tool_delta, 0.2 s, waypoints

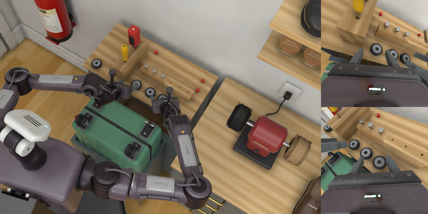R 49 1536 742, -20 66 73, 98 10 18, 66. L -94 1533 799, 43 66 61, 90 -24 -37, 66. Base. Camera 2448, 3 91 41, 100 -3 0

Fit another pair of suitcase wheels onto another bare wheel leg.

R496516504497506489500 L509518526503506527500 B500500500
